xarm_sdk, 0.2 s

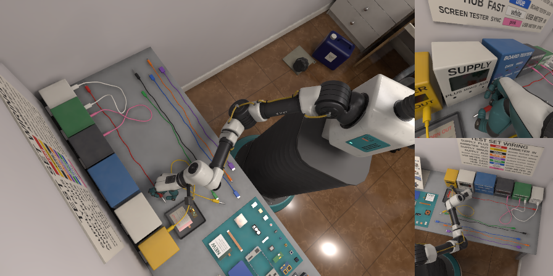R 490 -542 56, 41 9 -91, 23 -97 0, 13, tips 17 27 107, 18 67 108, 7 43 74, -10 40 66, -22 39 59. Base. Camera 571 -529 1118, -34 4 -94, -39 90 18
arm.set_servo_cartesian([490.1, -542.5, 55.7, 180.0, -24.7, 13.1])
arm.set_gripper_position(119)
arm.move_thumb(17.4, 26.8, 106.5)
arm.move_index(17.7, 67.3, 107.7)
arm.move_middle(6.6, 43.2, 73.8)
arm.move_ring(-9.9, 39.8, 66.0)
arm.move_little(-21.6, 38.9, 59.4)
base.move(0.0, 0.0, 0.0)

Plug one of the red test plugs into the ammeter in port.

arm.set_servo_cartesian([472.9, -561.1, 41.4, 180.0, -24.7, 22.8])
arm.move_thumb(17.4, 27.2, 106.5)
arm.move_middle(6.6, 43.2, 73.9)
arm.move_ring(-10.0, 40.1, 65.5)
arm.move_little(-21.2, 39.4, 59.1)
base.move(0.1, -0.1, 0.0)
